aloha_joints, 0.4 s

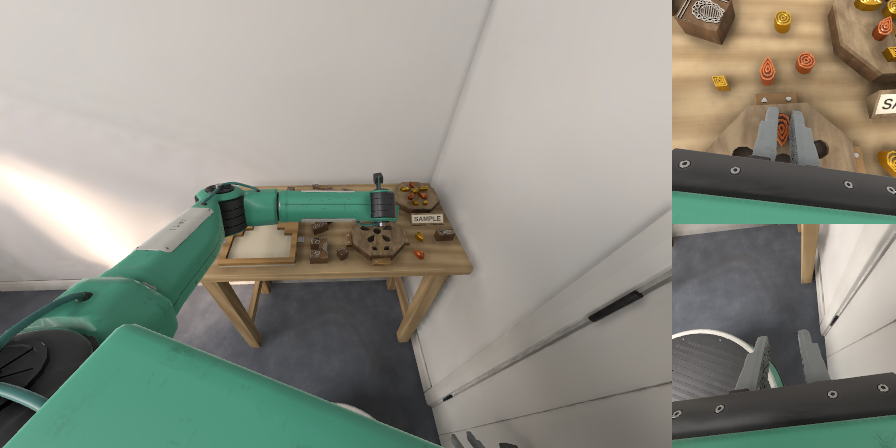R joints -48 -1 12 122 -140 45 -54, 256 -264 627, 59 26 -76, 43 -90 2, 30. L joints 71 23 -87 88 -148 76 80, 731 74 865, 65 9 -75, 12 -99 -1, 13. Torso joints 624. Base. Head 18 45. Camera 130 25 1417, 67 22 -71, 31 -95 0
[1.239, 0.393, -1.523, 1.542, -2.589, 1.320, 1.400, 0.11, -0.835, -0.012, 0.208, 2.132, -2.436, 0.781, -0.934, 0.27, 0.624, 0.000, 0.000, 0.000, 0.312, 0.790]

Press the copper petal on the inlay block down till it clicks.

[1.235, 0.393, -1.525, 1.541, -2.593, 1.316, 1.402, 0.00, -0.835, -0.012, 0.208, 2.132, -2.436, 0.781, -0.934, 0.27, 0.624, 0.000, 0.000, 0.000, 0.310, 0.788]
